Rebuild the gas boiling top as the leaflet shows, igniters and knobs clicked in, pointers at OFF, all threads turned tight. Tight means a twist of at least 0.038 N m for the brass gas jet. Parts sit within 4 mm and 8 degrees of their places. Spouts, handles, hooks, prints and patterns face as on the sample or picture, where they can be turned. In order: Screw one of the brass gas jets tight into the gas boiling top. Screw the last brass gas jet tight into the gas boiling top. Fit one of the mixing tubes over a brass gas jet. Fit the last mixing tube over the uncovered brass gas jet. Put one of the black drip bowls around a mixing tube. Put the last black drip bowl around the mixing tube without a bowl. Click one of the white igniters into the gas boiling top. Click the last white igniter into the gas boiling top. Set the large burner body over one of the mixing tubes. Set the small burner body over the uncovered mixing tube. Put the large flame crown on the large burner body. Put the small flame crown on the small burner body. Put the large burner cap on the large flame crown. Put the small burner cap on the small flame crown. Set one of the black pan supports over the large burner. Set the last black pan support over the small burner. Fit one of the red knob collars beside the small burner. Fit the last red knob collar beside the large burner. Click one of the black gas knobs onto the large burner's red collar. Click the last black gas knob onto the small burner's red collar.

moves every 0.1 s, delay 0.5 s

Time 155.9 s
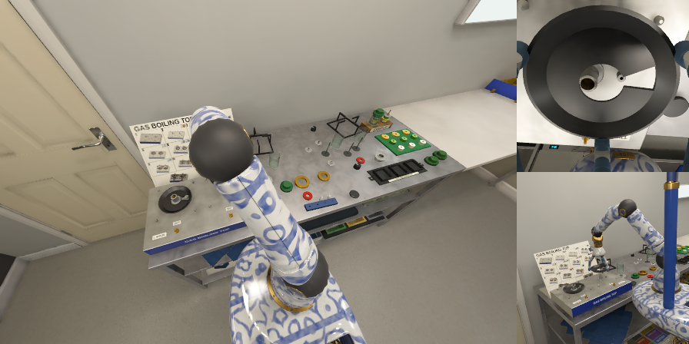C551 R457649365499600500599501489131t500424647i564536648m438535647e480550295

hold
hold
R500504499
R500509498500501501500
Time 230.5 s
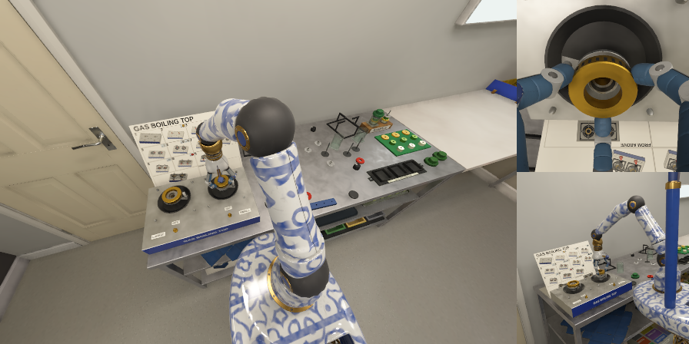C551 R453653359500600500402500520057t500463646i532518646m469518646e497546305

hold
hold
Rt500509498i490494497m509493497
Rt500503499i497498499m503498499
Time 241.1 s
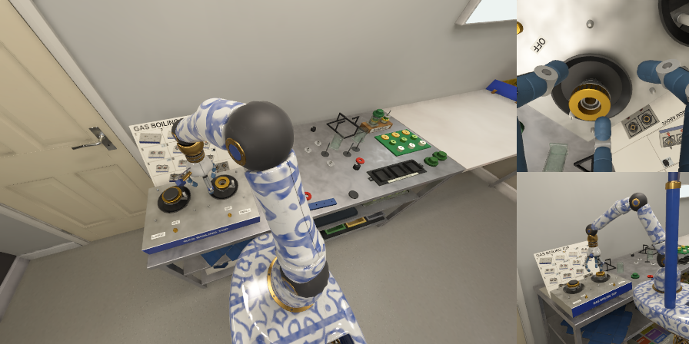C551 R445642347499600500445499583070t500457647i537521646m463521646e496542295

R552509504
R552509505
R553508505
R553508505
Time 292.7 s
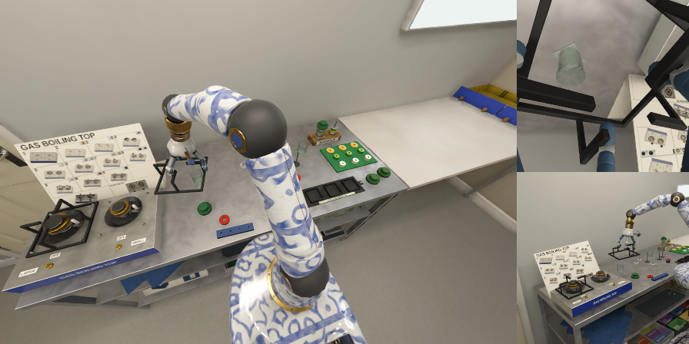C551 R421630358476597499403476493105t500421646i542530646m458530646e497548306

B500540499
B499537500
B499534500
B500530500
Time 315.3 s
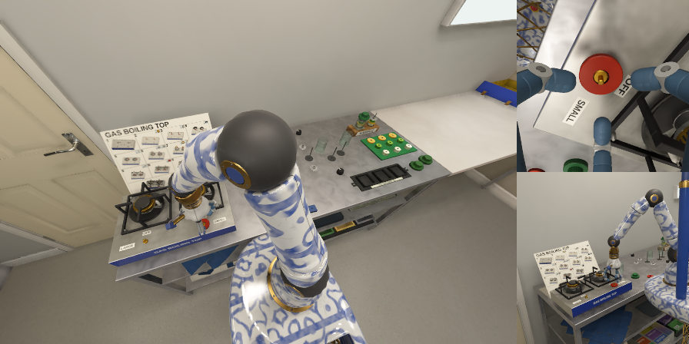C551 R440658316494600502467496594054t500466636i531517637m470517636e493540285

R546511519498487497500
R546514519497488496500
R545517518495488496500
R544518519494488497500
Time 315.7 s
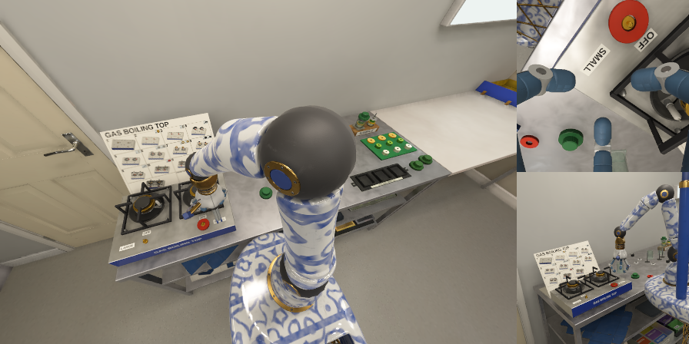C551 R455649322494600501451496587054t500465637i531518637m469518636e506536280

R544519519495488498500
R544521518497488499500
R544521517498489501500
R543521517500489502500
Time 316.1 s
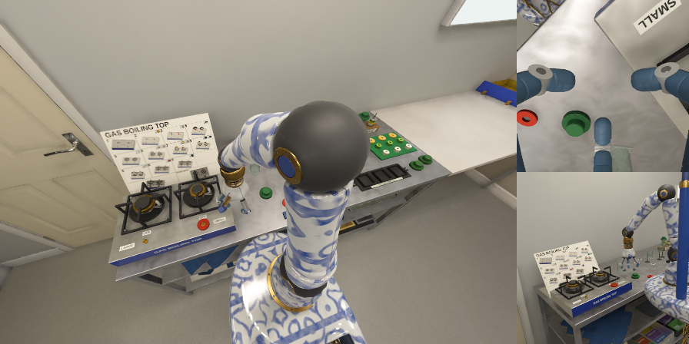C551 R476654330498600497435502576055t500465637i531518637m469518636e510536282

R543522517502488502500
R543523516503488501500
R542523516505488501500
R539522515506489501500e513510521
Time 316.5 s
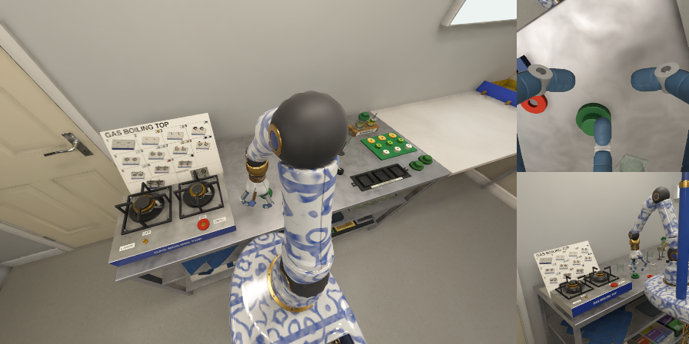C551 R495663338501599489423507563055t500465637i531518637m469518636e509538292

R534520513507490500500e513509518
R523516509505492499500e512508514
R513512504503495499500
R505506502502497499500
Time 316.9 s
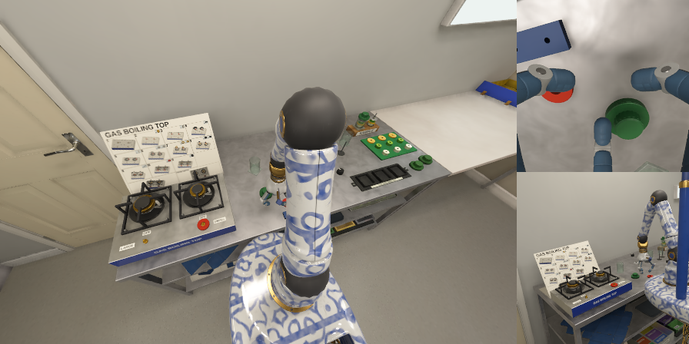C551 R514673345499600492412503548055t500465637i531518637m469518636e514542304

hold
hold
R500500500
R500501500
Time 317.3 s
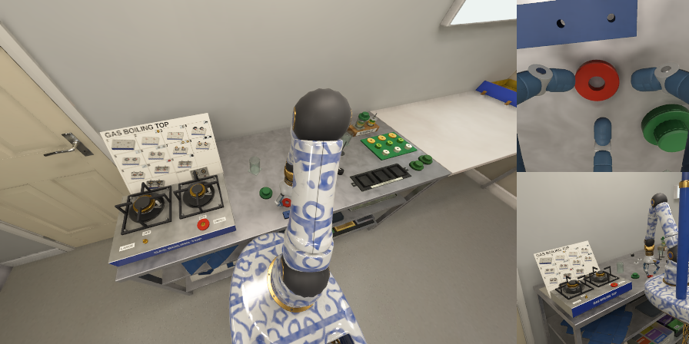C551 R527681350499600499407499536055t500465637i531518637m469518636e520547312

R500505500
R500510500501501500500
R501512500
R501511500
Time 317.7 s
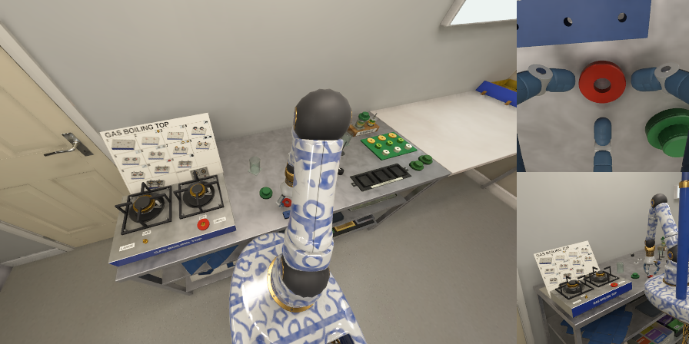C551 R528682351499600500406499534055t500465637i531518637m469518636e521547313

R500506500
hold
Rt500499501
hold
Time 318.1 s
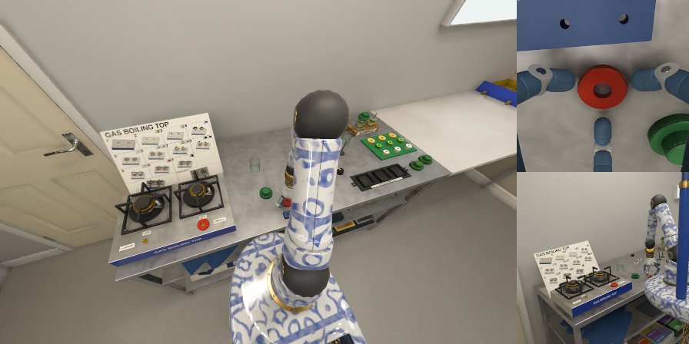C551 R528684351500600501406499535055t500465637i531518637m469518636e522549315

Rt500501499i497498497m503499497
Rt500505497i495497497m505498497
Rm504497497
R499501500500500500500i496498498m504498498
Ri496498499m503498499
Ri498499500
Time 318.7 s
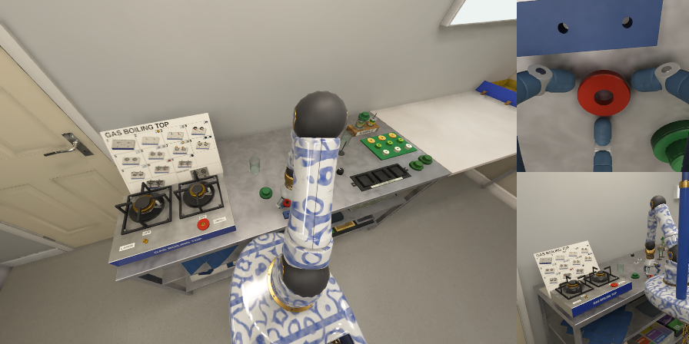C551 R528687351500600501406499535054t500465636i531518636m469518636e522550317

Rt500498501m501499499
Rt500501500i496498498m505498498
Rt500504499i492496496m508496496
Rt500506497i490495494m510495495
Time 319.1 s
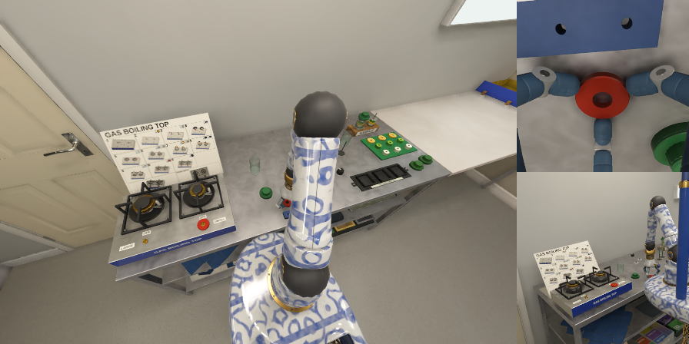C551 R528687351500600501406499535045t500470633i526515633m474515633e522550318

R500499500t500505498
R500496500i491496496
R499493499i492496497
R494487498498501500500
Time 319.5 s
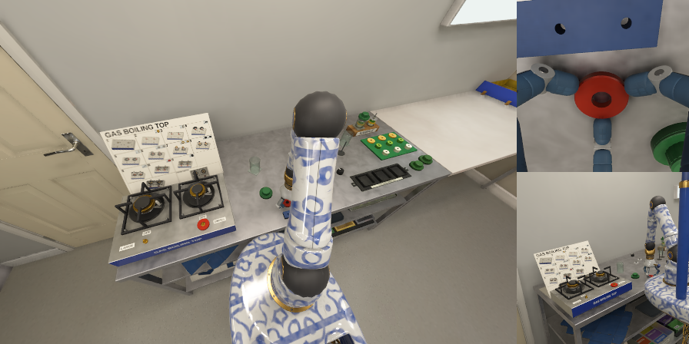C551 R528687351500600501406500535044t500469634i525514633m475514632e522550318

R487482496497502500500
R475479491495504500500
R464478487494507499500
R457478485495508498500
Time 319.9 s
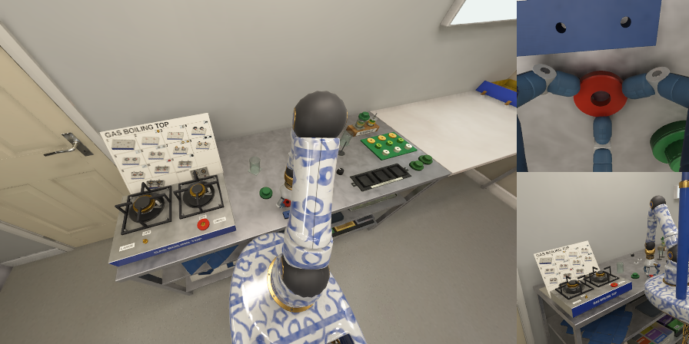C551 R528687351500600501406499535040t500470633i524513631m476513632e522550317

R454479484496508498500
R454480483497508498500
R454480483499508497500
R453481483501509498500
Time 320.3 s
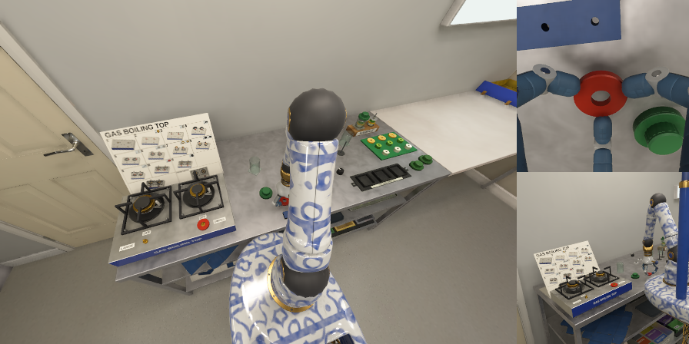C551 R523680349500600498407501537040t500470633i524513632m476513632e517546311

R453482483503509499500
R454482483504508501500
R454482483506508503500t500505498m507495497
R454482482505509503500
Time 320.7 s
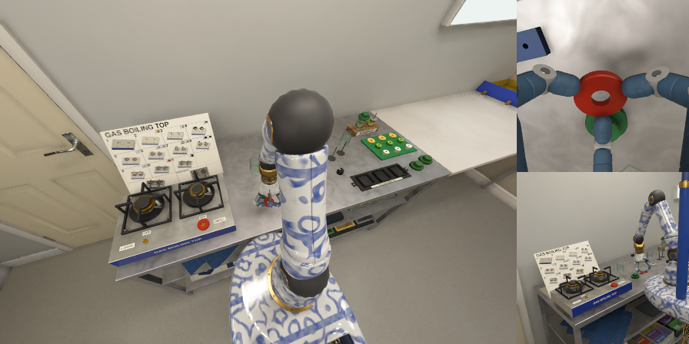C551 R502670341503600491413507549040t500470633i524513632m476513632e508541300

R453483482503509503500
R453483484502509502500
R453483484501509502500
R453483483500508501500
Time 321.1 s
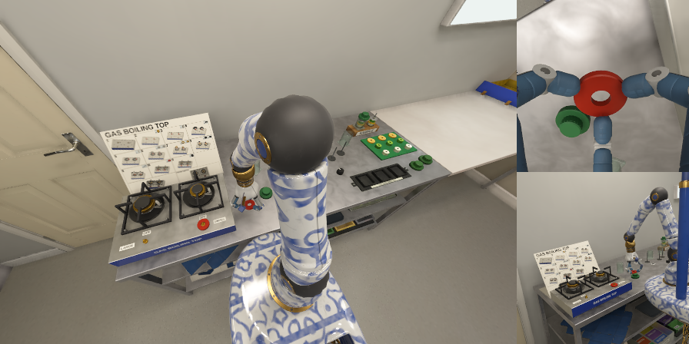C551 R481661333504600495421506560040t500470633i524513632m476513632e505538289

R453483483499508501500
R453484483499509501500
R453485483500509501500
R452487483500508501500
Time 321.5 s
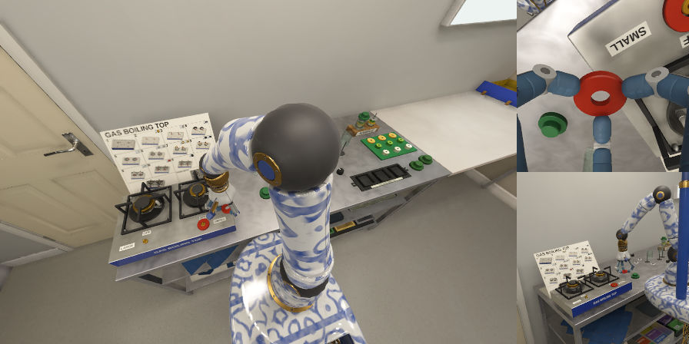C551 R460654326501600501429500571040t500470633i523513632m476513632e503537283

R452489482500509501500
R452492482500509500500
R451495482500509500500e468515498
R451501483500509501500e466517497
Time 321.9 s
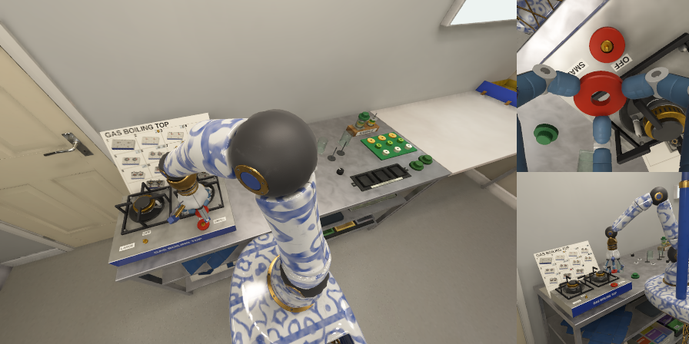C551 R439646318500600500440500580040t500470633i523513632m476513632e497539282

R452508483500508501500e465520497
R456518484500508501500
R462529486500507501500
R473537491500505502500
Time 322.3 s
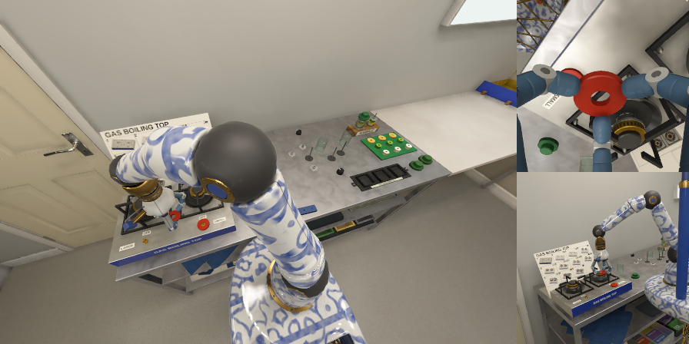C551 R418641310501600501451500587040t500470633i523513632m476513632e485543283

R484539495500503502500
R493531498i494495496m508495495
R499521501
R501510501
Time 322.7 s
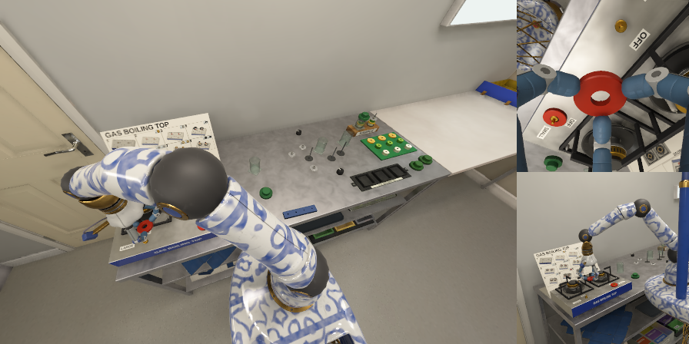C551 R397645302501600500463500593040t500470633i523513632m476513632e469553281

hold
hold
hold
R501503501502500501500
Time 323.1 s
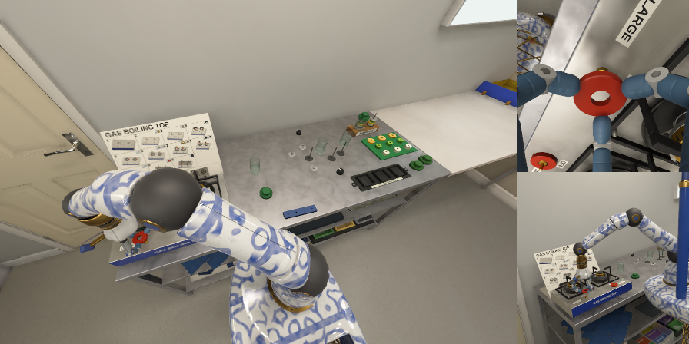C551 R388660299500600500468500595040t500470633i523513632m476513632e459562282

R500506500504500502500
R500508500504500502500
R501510500503500501500
R500510500502500501500
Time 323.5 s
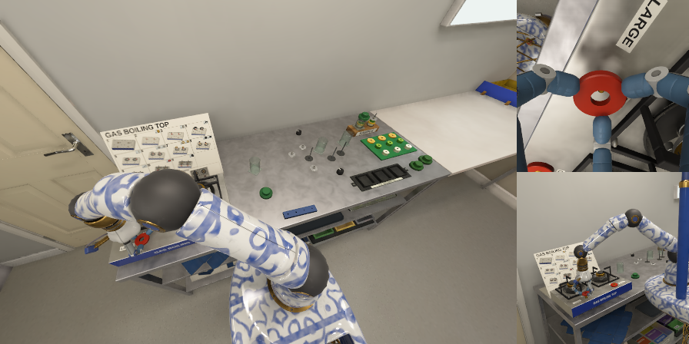C551 R388663299499600500468500595040t500470633i524513632m476513632e459563282

R500508500
R501504500
hold
hold
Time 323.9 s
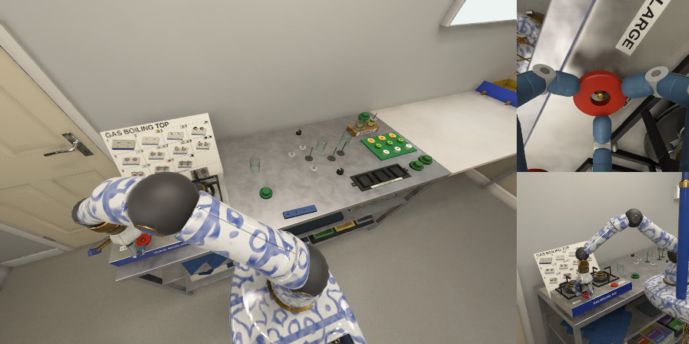C551 R388666300497600505468494595040t500470633i524513632m476513632e458562280

Rt500504498i495497497m506496497
R500499500t500501499i498499499m502499499
Rt500499500i501500500m499500500
Rt500499500i501501500m499501500
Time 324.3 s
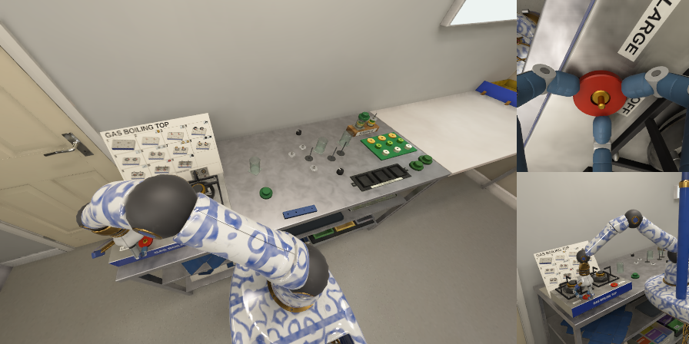C551 R388669300497600506468493595040t500470633i524513632m476513632e458563280

Rt500498500i502501500m498501500
R500498500t500497501i503502500m497502500
R500493500t500496503i506503504m495503504
R500487500i505503504m495503504
R500485500t500499501i503503503
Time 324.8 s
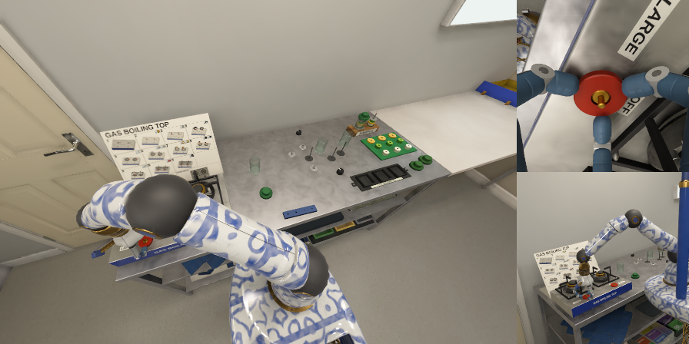C551 R388668300497600506468493595041t500469633i524513632m476513632e458563279

R500487500t500501500
R500492500m499501501
hold
Rt500499501
